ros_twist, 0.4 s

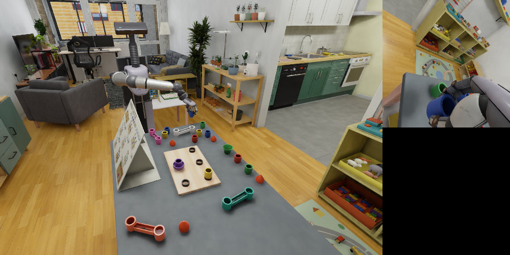R 571 220 99, 0 1 -100, 77 64 0, 26, tips 13 19 104, 20 57 105, 4 59 105, -8 34 50. Base. Camera 1584 -334 636, -76 42 -49, 48 88 0

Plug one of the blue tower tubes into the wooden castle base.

twist: {linear: {x: -0.048, y: 0.045, z: 0.057}, angular: {x: 0.00, y: 0.00, z: 0.00}}
gripper: {position: 0.012}
thumb: {thumb_x: 0.000, thumb_y: 0.000, thumb_z: 0.000}
index: {index_x: 0.000, index_y: 0.000, index_z: 0.000}
middle: {middle_x: 0.000, middle_y: 0.000, middle_z: 0.000}
ring: {ring_x: 0.000, ring_y: 0.001, ring_z: -0.004}
cmd_vel: {linear: {x: 0.000, y: 0.000}, angular: {z: 0.000}}
